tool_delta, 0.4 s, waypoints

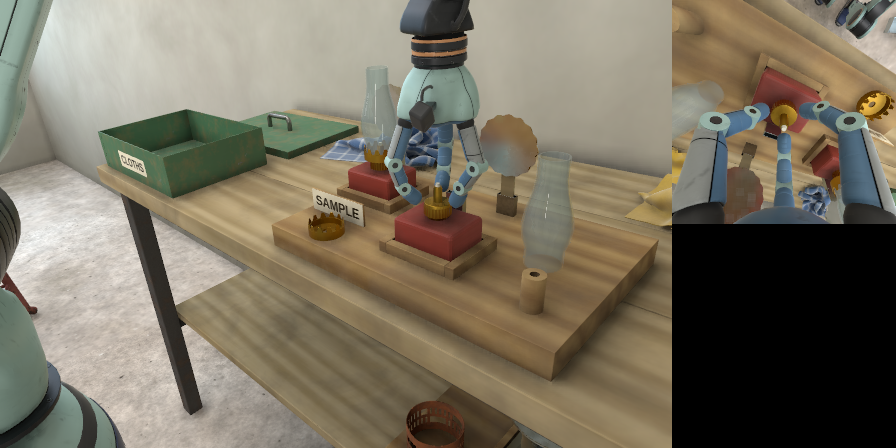R 104 249 575, 0 100 0, -63 0 77, 40, tips 0 -28 147, 24 14 147, -24 14 147. Base. Camera 370, -4 44 90, 100 8 0

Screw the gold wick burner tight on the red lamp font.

R500500507500500459501t500501500i500500500m500500500 B500500500
